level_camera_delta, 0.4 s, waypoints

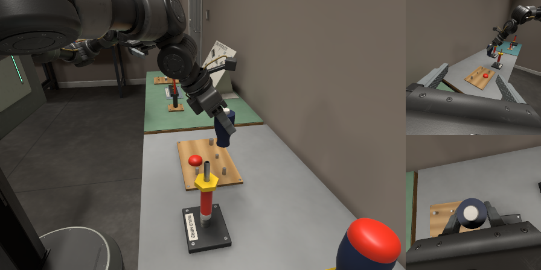R 63 267 517, 54 83 15, 28 0 -96, 51. L -191 172 962, 71 16 -68, -70 17 -69, 110. Camera 1286, 1 50 86, 100 -1 0

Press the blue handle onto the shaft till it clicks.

R463420384500514501490 L500500500500500500500
